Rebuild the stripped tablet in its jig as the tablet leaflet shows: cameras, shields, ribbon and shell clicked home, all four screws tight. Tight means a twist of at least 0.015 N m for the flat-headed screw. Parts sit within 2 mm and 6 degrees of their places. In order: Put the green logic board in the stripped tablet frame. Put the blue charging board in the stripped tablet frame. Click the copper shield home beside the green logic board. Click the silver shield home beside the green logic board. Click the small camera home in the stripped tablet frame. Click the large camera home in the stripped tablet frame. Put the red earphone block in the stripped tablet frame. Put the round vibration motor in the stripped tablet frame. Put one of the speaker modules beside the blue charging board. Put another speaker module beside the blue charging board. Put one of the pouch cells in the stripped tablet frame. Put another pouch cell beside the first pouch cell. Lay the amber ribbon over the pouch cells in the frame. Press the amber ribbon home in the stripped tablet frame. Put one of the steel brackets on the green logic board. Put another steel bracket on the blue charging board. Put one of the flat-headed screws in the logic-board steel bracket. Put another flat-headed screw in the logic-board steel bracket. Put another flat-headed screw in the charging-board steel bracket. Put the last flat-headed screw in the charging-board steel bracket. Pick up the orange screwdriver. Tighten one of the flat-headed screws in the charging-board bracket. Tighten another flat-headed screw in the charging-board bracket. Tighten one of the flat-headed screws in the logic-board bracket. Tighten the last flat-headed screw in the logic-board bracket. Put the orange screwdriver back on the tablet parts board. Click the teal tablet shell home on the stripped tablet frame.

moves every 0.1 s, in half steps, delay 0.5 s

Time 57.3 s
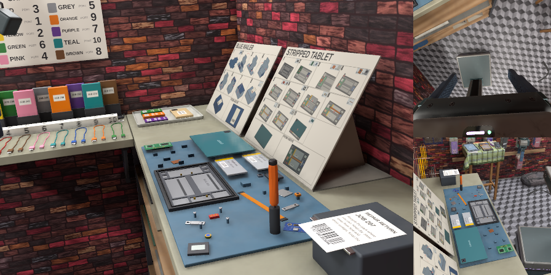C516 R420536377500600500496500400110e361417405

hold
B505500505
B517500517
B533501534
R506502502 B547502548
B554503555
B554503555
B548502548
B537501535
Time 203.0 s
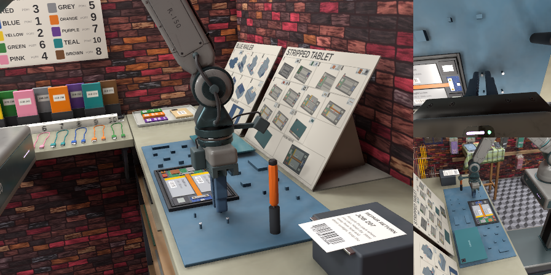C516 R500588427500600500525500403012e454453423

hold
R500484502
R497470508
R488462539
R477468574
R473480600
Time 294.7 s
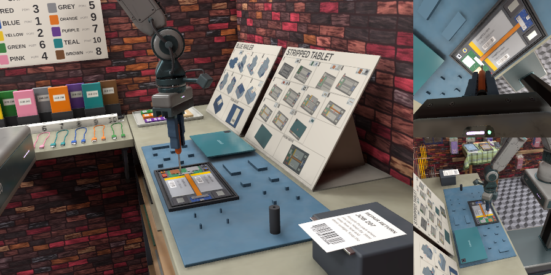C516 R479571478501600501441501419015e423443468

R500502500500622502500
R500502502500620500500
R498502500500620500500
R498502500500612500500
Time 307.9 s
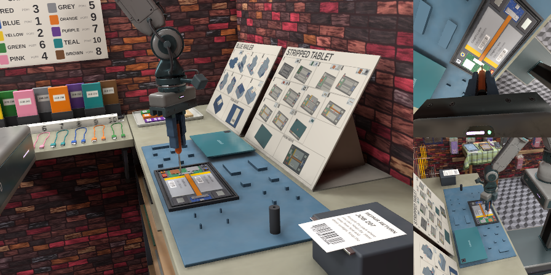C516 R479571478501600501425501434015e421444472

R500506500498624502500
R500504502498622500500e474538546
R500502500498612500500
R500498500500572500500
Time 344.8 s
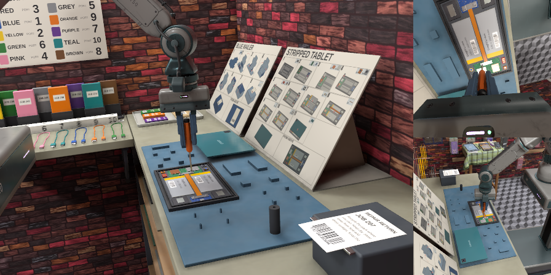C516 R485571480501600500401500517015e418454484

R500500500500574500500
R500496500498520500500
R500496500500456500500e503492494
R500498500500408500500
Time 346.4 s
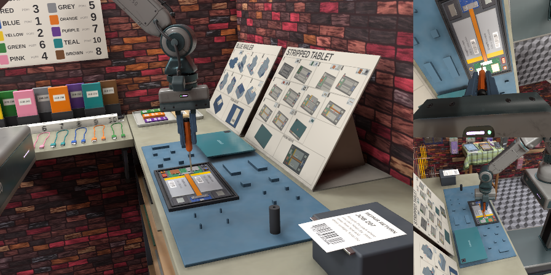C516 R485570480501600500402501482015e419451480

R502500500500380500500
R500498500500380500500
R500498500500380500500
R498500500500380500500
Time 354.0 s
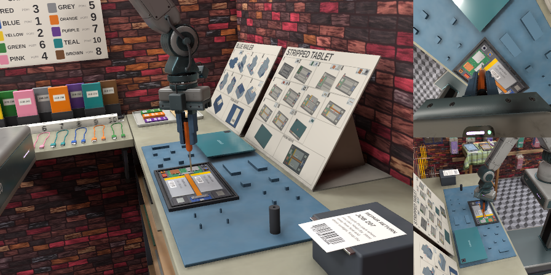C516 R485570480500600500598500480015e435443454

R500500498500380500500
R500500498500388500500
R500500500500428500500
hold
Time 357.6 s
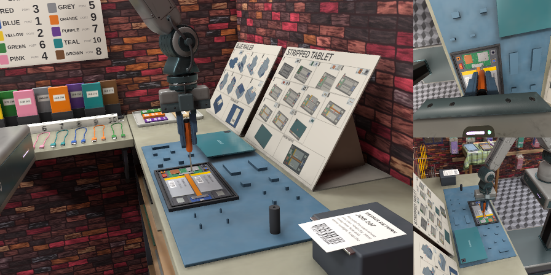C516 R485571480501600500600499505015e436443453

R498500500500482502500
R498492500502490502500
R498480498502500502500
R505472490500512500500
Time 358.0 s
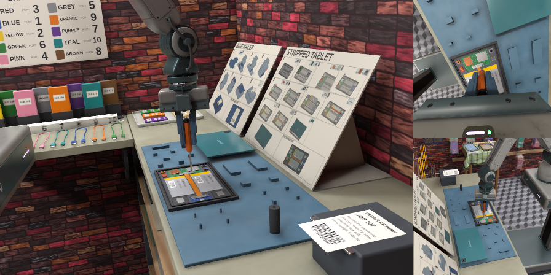C516 R485571480501600500600499502015e436443453

R519470464500526500500
R534472437500540500500e494486477
R544478416500548500500
R544484412500548500500
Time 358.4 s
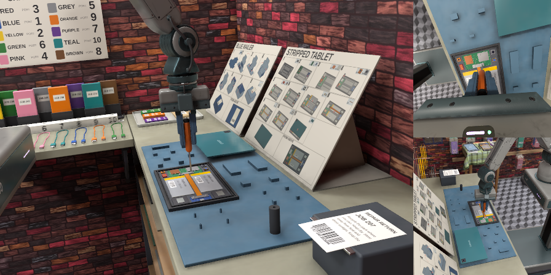C516 R484570480500600500599500513015e436442451

R544488410500550500500
R546490410500550500500
R546490410500550500500
R546488410500550500500
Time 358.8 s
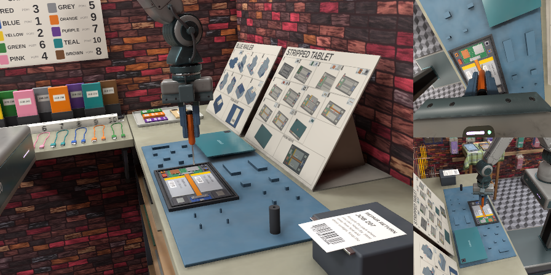C516 R489564471500600500600500491015e435439447

R544490410500550500500
R544492410498548500500
R546494410498550500500
R546496410500550498500
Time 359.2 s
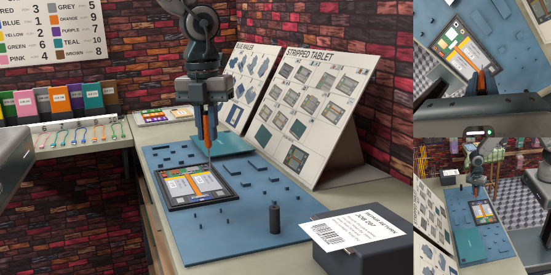C516 R499561451500600500590501456015e438439440

R546498410500550498500
R544498412500548500500e532528479
R539500423500542500500
R532502437500532500500
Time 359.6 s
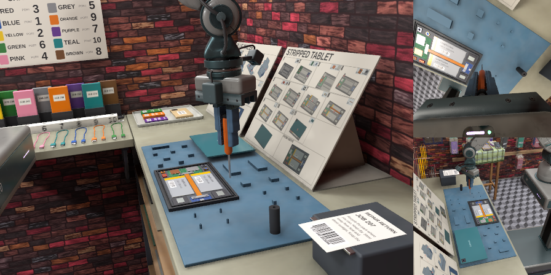C516 R508559432500600500568500426015e443442434

R520506458500518498500
R510508477
R505504492500502500500
hold
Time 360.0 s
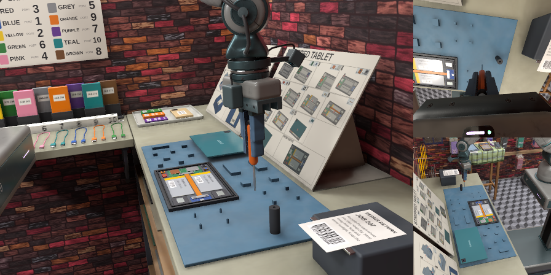C516 R518559413500600500537500407015e449447429

hold
hold
R500504500
R502508498
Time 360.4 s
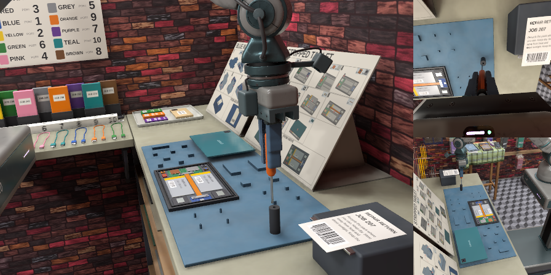C516 R522560405501600500526500404015e452450426

R502510498
R500510500
R498508500
R498506500
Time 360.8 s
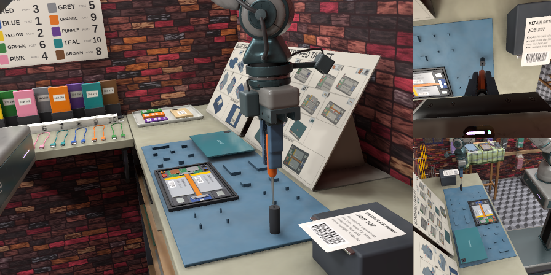C516 R522560405500600500526500403015e452450426

R500502500
hold
hold
hold
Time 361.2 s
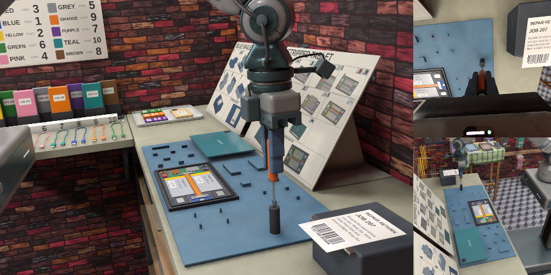C516 R522562405500600500526500403015e453451426

R500508500
R500520500
R500530500
R500534500
R498532500
R500528500
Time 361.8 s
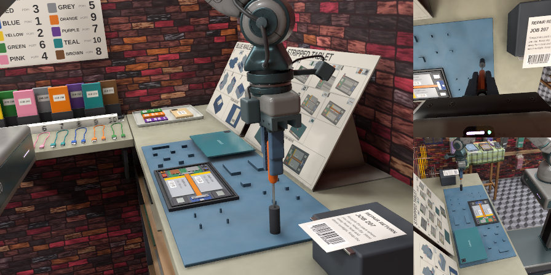C516 R522563405500600500526500403015e453452426

R500520500
R500512500
hold
hold
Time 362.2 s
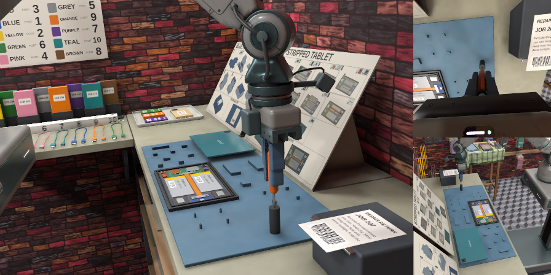C516 R522568405500600500526500403015e455455425

R500500500500500500521
hold
hold
hold
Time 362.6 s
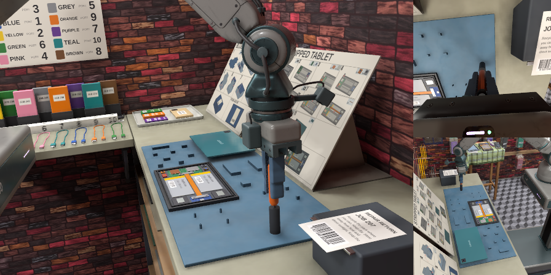C516 R522573405500600500526500403015e457457425

hold
hold
hold
R500498500
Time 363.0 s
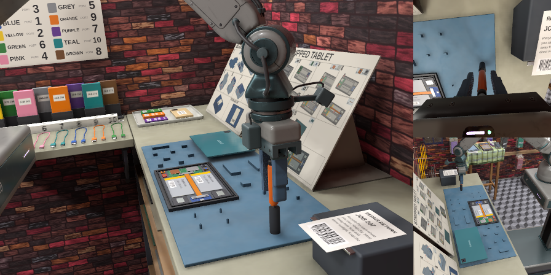C516 R522573405500600500526500403036e457457425

R500486500
R500468500
R500438500
R498416504
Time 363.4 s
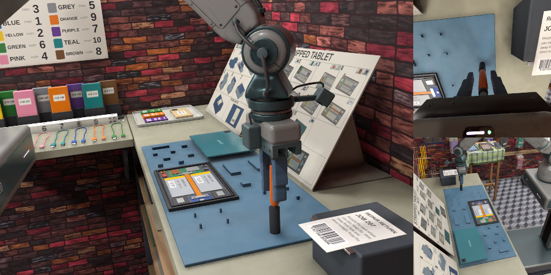C516 R522573405500600500526500403036e457457425

R496404518508500501500
R495412536518500504500
R492446564527500508500e485482491
R490482589535500511540e499498494
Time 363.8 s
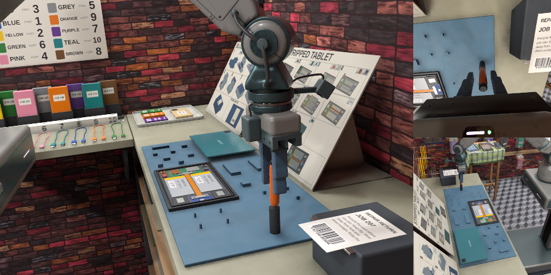C516 R522566405500600500526500403036e454453425

R488506605537498509540
R486514605537500509540
R485518603539500510540
R485518603539500510532
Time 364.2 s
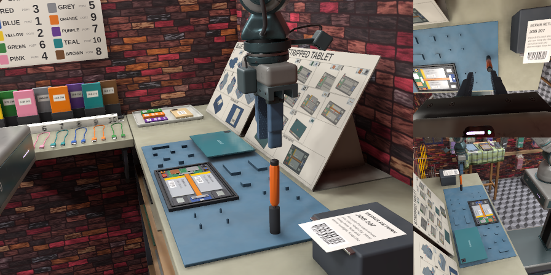C516 R521549413498599512526512404036e448445424

R487518603537500509500
R486518605537500509500
R486518605539500510500
R487518603539500510500
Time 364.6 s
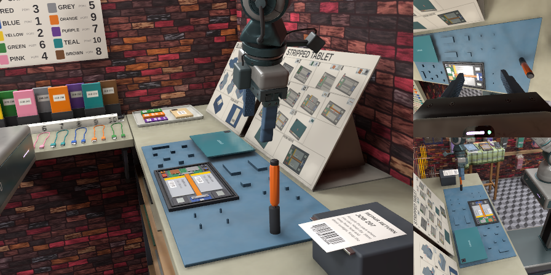C516 R518551435491592538524539411107e450448422

R487516603537500509500e528542501
R487518603537502509500e530548503
R486518605537502509500
R487518601537500509500
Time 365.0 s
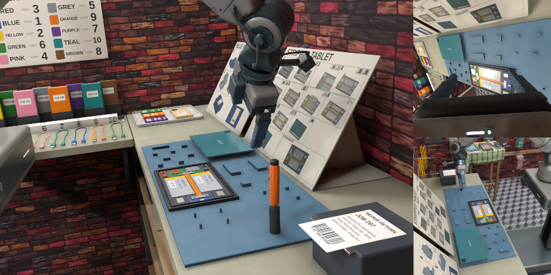C516 R515555457485577562521563425109e455454420

R487522601537500509500
R487530597537500509500
R489540577530502507500
R491546553520502504500
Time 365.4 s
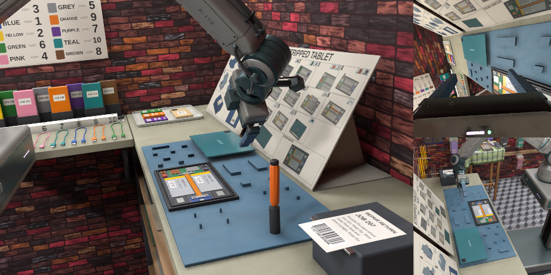C516 R512559479481557580515582445109e461463420

R493538530510500501500
R497528514504500500500
R500514504
hold
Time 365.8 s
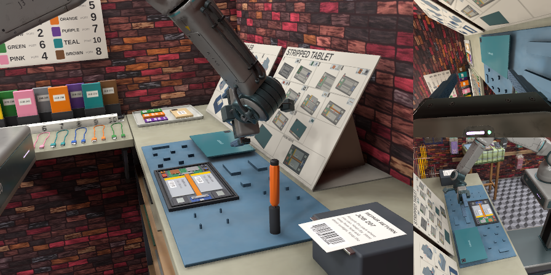C516 R510565499477534591510594468109e468479421

hold
R499508508
R501518514500502500500
R501520514
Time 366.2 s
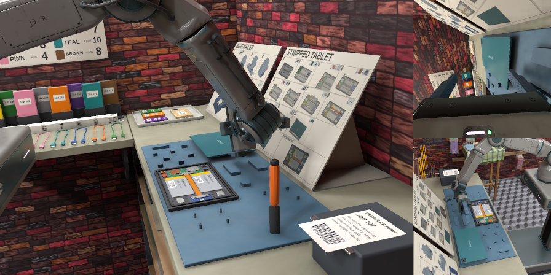C516 R509571503477529593509596472109e470487422

R499516508
R498508504
hold
R500502502
hold
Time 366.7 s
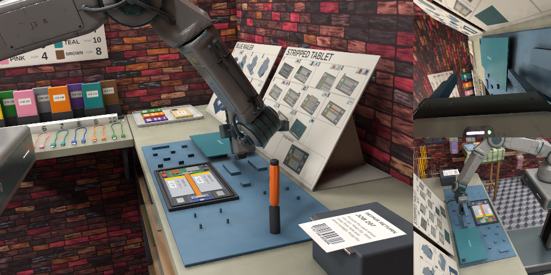C516 R509574505478529593509596472109e471489423

hold
R501502506
R503500510
R503500514
R499500514
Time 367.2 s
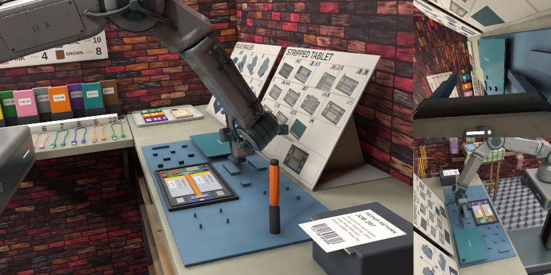C516 R509575505478529593509596472109e471490424

R497500510
R497500506
R500500504
hold
hold
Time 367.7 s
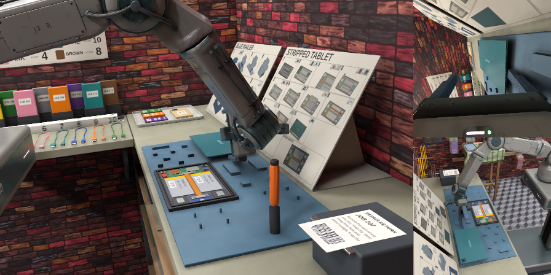C516 R509575508478530593509595472109e471490425

hold
R500500500500498500460
R500498500500498500460
R500498500500500500460
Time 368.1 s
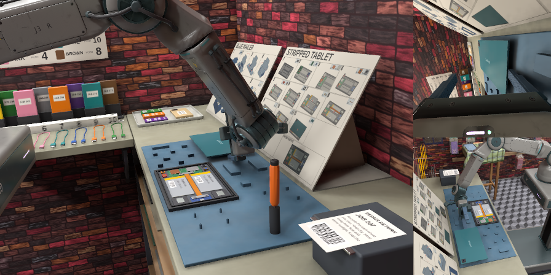C516 R509575508478529593509596472109e471490425

R500496500500500500460
R500498500500500500460
R500498500500500500471
hold
hold
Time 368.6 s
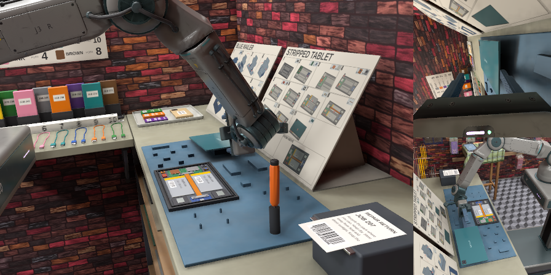C516 R509575509477529593509596472068e471490426

R500500500
hold
hold
R500492500
